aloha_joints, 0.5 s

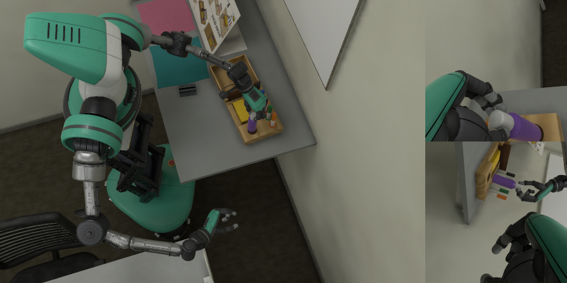R joints -4 59 -2 89 130 -54 -158, 493 -356 174, 88 22 -42, -24 97 1, 17, tips 15 24 124, 15 69 126, 6 44 74, -10 40 66, -21 39 59. L joints 39 26 -36 96 43 -75 3, 532 78 188, -1 -1 -100, -81 59 0, 16, tips 15 -31 124, 24 -63 125, 7 -63 125, -10 -41 59, -20 -38 54. Torso joints 448. Base. Camera 522 -734 1761, -8 39 -92, 99 11 -4
[0.683, 0.447, -0.633, 1.672, 0.756, -1.310, 0.046, 0.17, 0.015, -0.031, 0.124, 0.024, -0.063, 0.125, 0.007, -0.063, 0.125, -0.010, -0.041, 0.059, -0.020, -0.038, 0.054, -0.072, 1.027, -0.026, 1.545, 2.263, -0.948, -2.755, 0.18, 0.015, 0.024, 0.124, 0.015, 0.069, 0.126, 0.006, 0.044, 0.074, -0.010, 0.040, 0.066, -0.021, 0.039, 0.059, 0.448, 0.000, 0.000, 0.000]

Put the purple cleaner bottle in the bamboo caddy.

[0.668, 0.445, -0.638, 1.666, 0.739, -1.285, 0.042, 0.02, 0.017, -0.057, 0.114, 0.022, -0.051, 0.121, 0.006, -0.050, 0.120, -0.010, -0.041, 0.058, -0.019, -0.038, 0.055, -0.073, 1.027, -0.025, 1.546, 2.264, -0.949, -2.756, 0.18, 0.015, 0.024, 0.124, 0.015, 0.070, 0.126, 0.006, 0.043, 0.074, -0.010, 0.040, 0.066, -0.021, 0.039, 0.059, 0.448, 0.000, 0.000, 0.000]
